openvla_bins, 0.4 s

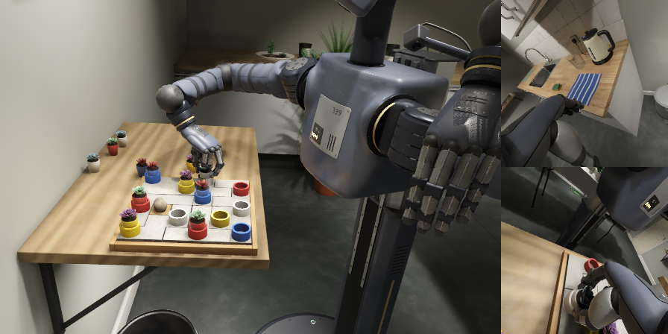R -123 10 1086, -6 91 41, 94 19 -28, 29, tips 15 22 124, 24 66 125, 6 67 126, -10 42 58, -21 41 53. L 218 37 464, -6 90 43, 63 -30 72, 96, tips 15 12 123, 21 -106 124, 4 -106 125, -13 -107 122, -28 -104 102. Camera 1410, 6 -90 -43

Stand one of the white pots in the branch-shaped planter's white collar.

128 129 128 128 128 128 83 128 120 129 128 133 129 128 132 129 128 128 128 128 128 128 128 128 128 128 128 128 255 128 128 128 128 128 128 128 128 128 128 128 128 128 128 128
